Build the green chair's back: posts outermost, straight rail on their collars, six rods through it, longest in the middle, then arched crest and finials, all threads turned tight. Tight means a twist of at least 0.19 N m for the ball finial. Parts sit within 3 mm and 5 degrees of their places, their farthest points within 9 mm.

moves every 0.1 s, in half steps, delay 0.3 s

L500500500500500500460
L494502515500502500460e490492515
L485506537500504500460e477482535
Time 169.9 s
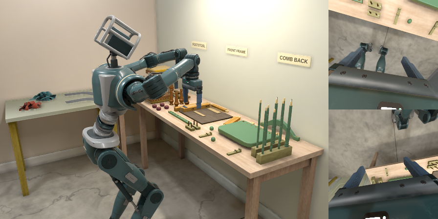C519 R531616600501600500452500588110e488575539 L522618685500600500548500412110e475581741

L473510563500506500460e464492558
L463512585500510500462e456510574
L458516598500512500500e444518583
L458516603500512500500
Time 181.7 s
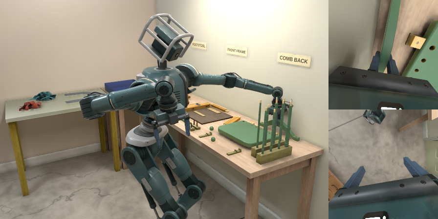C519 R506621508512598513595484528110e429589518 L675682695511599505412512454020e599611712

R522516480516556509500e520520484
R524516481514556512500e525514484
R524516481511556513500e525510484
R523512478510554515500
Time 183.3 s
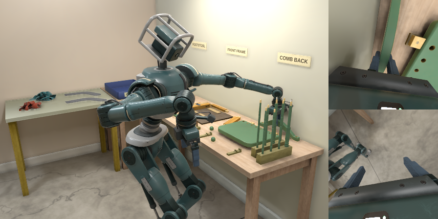C519 R520627488508599514521512403110e448592508 L675682695511599505412512454020e599611712

R489484474493538508500e503478504
R488484475494534506500e504482502
R488488480494528506500e501486503
R489488483495524504500e501484503
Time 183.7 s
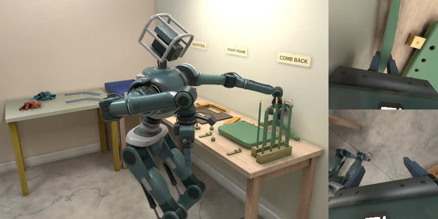C519 R518624481504600506485507401110e450587508 L675682695511599505412512454020e599611712

R491488486496520503500e498488504
R494492490497514501500
R497496494497508501500
hold
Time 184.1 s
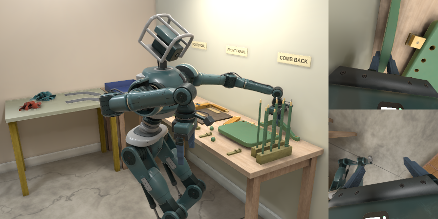C519 R516620477501600502463502407110e450583509 L675682695511599505412512454020e599611712

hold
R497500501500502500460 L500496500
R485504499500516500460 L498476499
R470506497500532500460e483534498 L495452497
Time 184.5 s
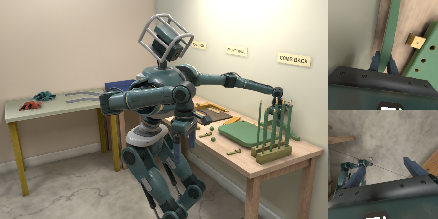C519 R515619475500600500456500410110e450582509 L675682695511599505412512454020e599611712

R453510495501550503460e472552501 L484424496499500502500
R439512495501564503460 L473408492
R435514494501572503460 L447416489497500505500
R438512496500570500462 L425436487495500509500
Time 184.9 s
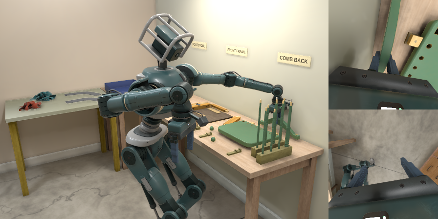C519 R512620475501600500446500416090e447586509 L675677695511599506412512454020e598609714

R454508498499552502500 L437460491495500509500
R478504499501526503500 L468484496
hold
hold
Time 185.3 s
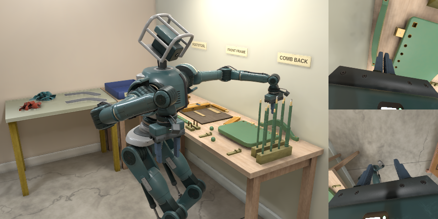C519 R499622474501600500412500452054e440597511 L664660693508600504412509454000e593603724

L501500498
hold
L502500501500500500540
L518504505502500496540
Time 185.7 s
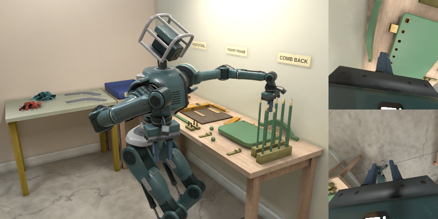C519 R496623474500600500407500462034e439599512 L660658692506600502412507454000e592602727

L539506507504500493540
L548506508506500494540
L545506506506500494534
L528504504503500495500
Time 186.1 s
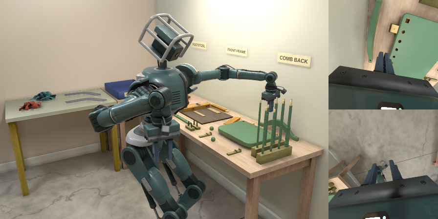C519 R496623474500600500407500462034e439599512 L662658693507600503412507454007e592602726

hold
hold
hold
L507514499499500502493
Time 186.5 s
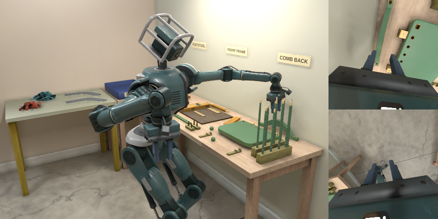C519 R496623474500600500407500462034e439599512 L670659694511599506412512454043e596603720

L513530500498500504500
L516548500497500505500
L514554499
L512548499499500502500
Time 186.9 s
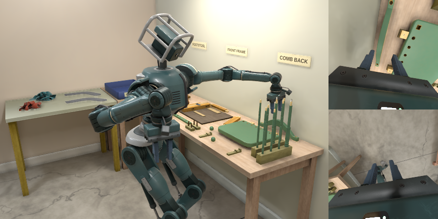C519 R496623474500600500408500462034e439599512 L671660694511599506412512454045e596603719

L506534501
L502518501
L500506500
hold
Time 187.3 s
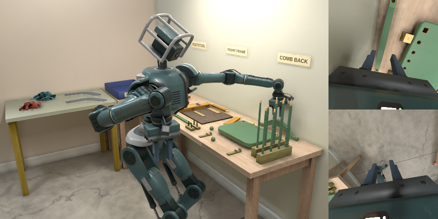C519 R496623474500600500408500462034e439599512 L674671694508600504412509454043e599607714

hold
L502518501
L503536504
R500500500 L502544501499500502500
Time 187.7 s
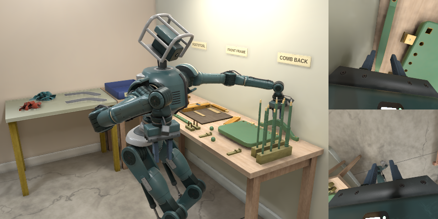C519 R496623474500600500408500462034e439599512 L674673694508600504412509454043e599608713

L502538501
L502524501
L502512501
hold
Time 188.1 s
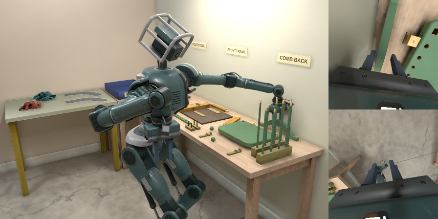C519 R496623474500600500408500462034e439599512 L674680694507600504412508454043e599611711

hold
hold
L500500500498500499460
L500500500498500499460
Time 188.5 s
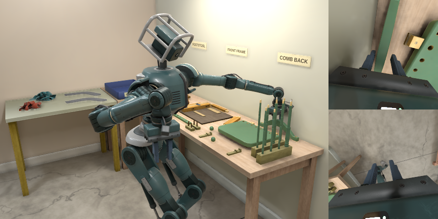C519 R496623474500600500408500462034e439599512 L675683694507600504412508454043e600613710

L500500500500500500461
hold
hold
hold
hold
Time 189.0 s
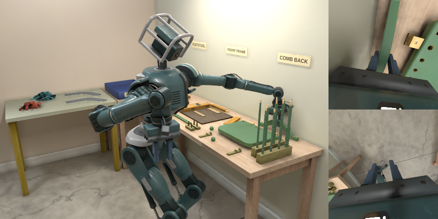C519 R496623474500600500408500462034e439599512 L675683694508600503412508454020e599613710

hold
R489504499500514500500 L497476501
R474506497500528500500 L494450499
R462508498500538500500 L490432497e492464527
R461508497500544500500 L486426497
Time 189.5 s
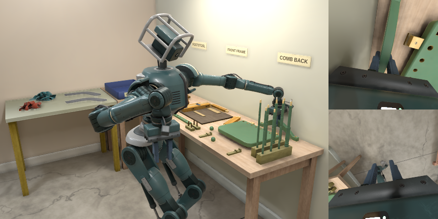C519 R496623474500600500406500465034e438600512 L675681694507600504412508454019e599612711

R456510497499548502500 L471426496498500504500
R450510496499556502500 L444432490497500505500
R443512496501562503500 L420438489496500507500
R441514495502564501500 L409444487495500509500
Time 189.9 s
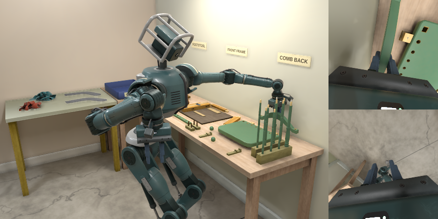C519 R487625473500600500400500496034e433603515 L671666694507600503412508454019e597605718

R443514496500564500500e462506527 L414454487495500509500
R446514496500562500500e462496529 L432468491498500508500
R452512497499554502500e469490524 L455478494497500505500
R465508497499540502500e476488519 L480490496498500504500
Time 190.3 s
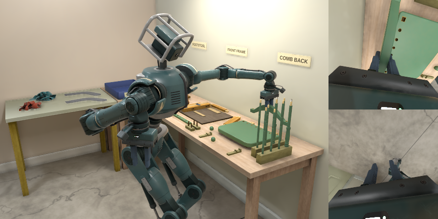C519 R477628473500600500407500536034e428605519 L656655691503600501411503454019e591602728

R479504498500526500500e483488514
R489502499500514500500
hold
hold
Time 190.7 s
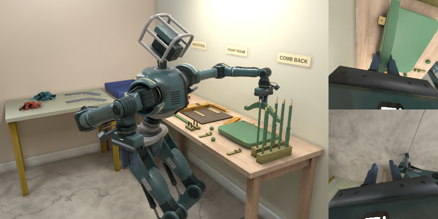C519 R468630472500600500425500566034e421603524 L648651690500600500411500454019e586601733

hold
R500498500 L500498500
R500490500e501490498 L500490500e500488500
R500478500e501478498 L500476500e500474500
R500466500e501466498 L500464500e500466500
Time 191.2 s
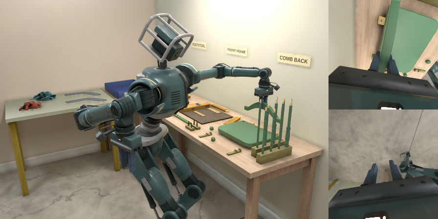C519 R467630472500600500428500569034e420602525 L648652690500600500411500454019e587601733

R500456500e504464497 L500454500e500464500
R500454500e504462497 L500454500e501462498
R500456500e501456498 L500456500e500456500
R500456500e500454500 L500456500e500456500
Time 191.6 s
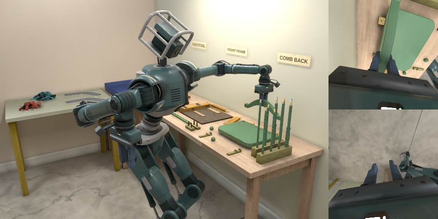C519 R467623472500600500428500569034e420596525 L648644690500600500411500454019e587594733

R500456500e500456500 L500454500e500456500
R500458500e500456500 L500458500e500458500
R500458500e500456500 L500458500e500456500
R500456500e500456500 L500454500e500456500
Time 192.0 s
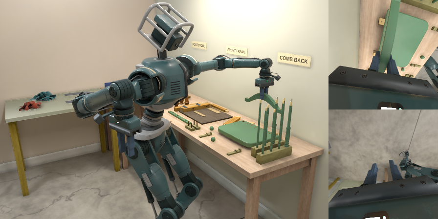C519 R467614472500600500428500569034e420589524 L648636690500600500411500454019e587587733

R500456500e500456500 L500454500e500456500
R500460500e500456500 L500458500e500456500
R500458500e500456500 L500458500e500456500
R500456500e500456500 L500456500e500456500
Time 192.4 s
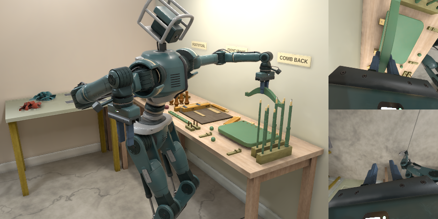C519 R467605472500600500428500569034e420580524 L648626690500600500411500454019e587578733

R500456500e500456500 L500454500e500456500
R500460500e500456500 L500460500e500456500
R500470500e496458503 L500470500e500460500
R498486499e496474503 L500484500e498476499
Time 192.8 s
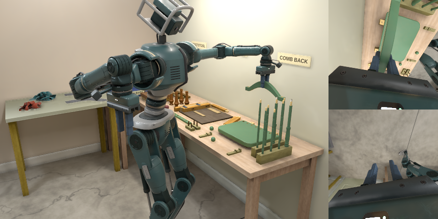C519 R467596472500600500428500569034e420570524 L648617690500600500411500454019e587568733

L500494500
hold
R500498500
hold
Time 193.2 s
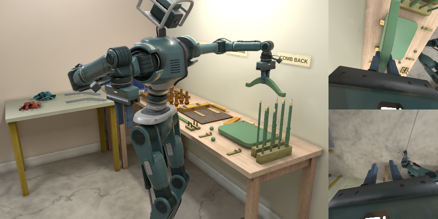C519 R467591472500600500428500569034e420562525 L648612690500600500411500454019e587561733

hold
B499501504
B497503515
B494505532
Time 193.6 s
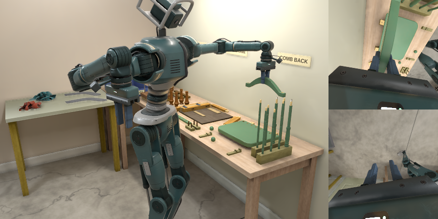C519 R467591472500600500428500569034e420562525 L648612690500600500411500454019e587561733

B491508547
B488510559
B487511567
B486512571
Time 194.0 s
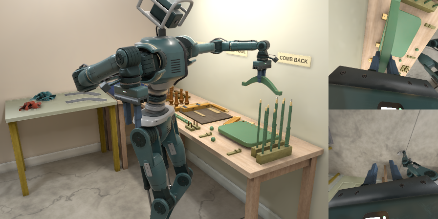C519 R480591473500600500422500563034e428562522 L642612706500600500416500446019e577561744

B486512569
B488510563
B490508553
B492506539
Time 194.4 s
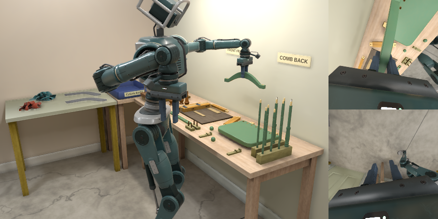C519 R510591482500600500411500546034e450562519 L622612743500600500428500430019e551561766

B495504523
B499502511
B501504513
B501508526
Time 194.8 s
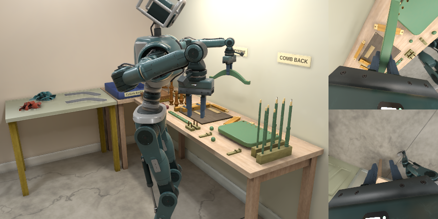C519 R527590489500600500406500535034e462562519 L606612761500600499437500422019e535561776

B501513543
B500516557
B500519566
B500520569
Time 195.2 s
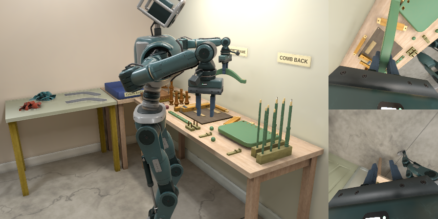C519 R537591494500600500404500529034e469562520 L600612770500600500442500419019e528561780

B501520569
B500519565
B500516556
B500513543
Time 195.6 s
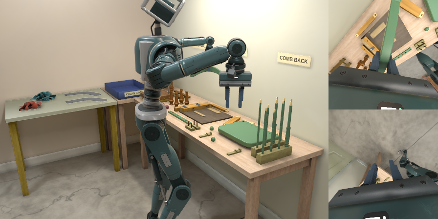C519 R570590519500600500400500507034e500562530 L571612803500600500461500408019e497561797

B501508528
B500503513
B501502510
B501505521
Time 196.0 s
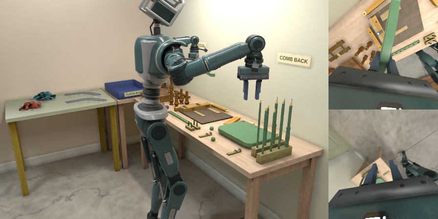C519 R587590537500600500400500495034e515562538 L551612819501600500473500404019e480561803

B502510538
B503514553
B504517563
B504518569
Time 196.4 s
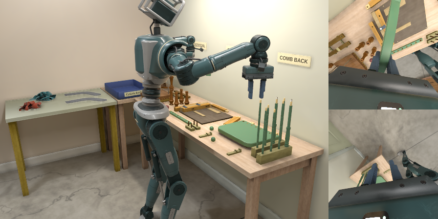C519 R593591544500600500401500489034e521562542 L544611823500600500478500402019e473561804

B504518570
B504517567
B503515560
B502512549
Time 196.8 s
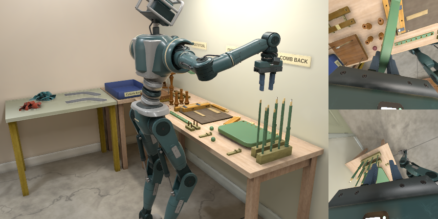C519 R614591575500600500404500471034e541562557 L512612840500600500497500400019e448561807

B502508534
B501504517
hold
hold
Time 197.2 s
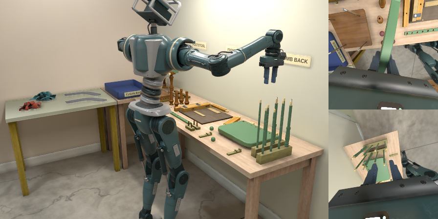C519 R626590604500600500411500455034e559562576 L482612848501600500514500401019e423561805

hold
hold
R501502503
R509510512
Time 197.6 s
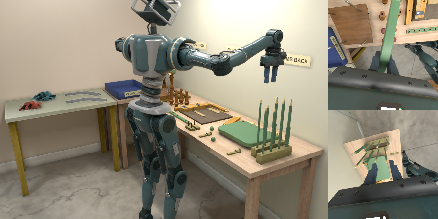C519 R627591607500600500411500454034e562562580 L479612849500600500515500401019e419561805

R520522522e515484506
R532534538
R540544549
R546550554
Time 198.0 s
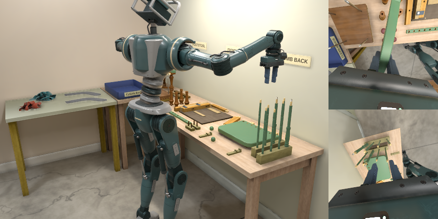C519 R628592609500600500411500454034e562562580 L479612849500600500515500401019e419561805

R548552555
R546550554
R541546550
R531536539
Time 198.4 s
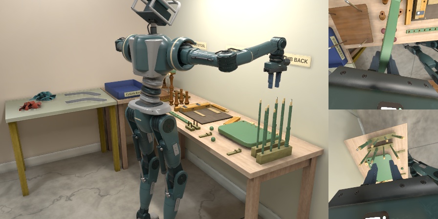C519 R637602619500600500411500454034e569560584 L479612849500600500515500401019e419561805

R522524528
R511510513
hold
hold
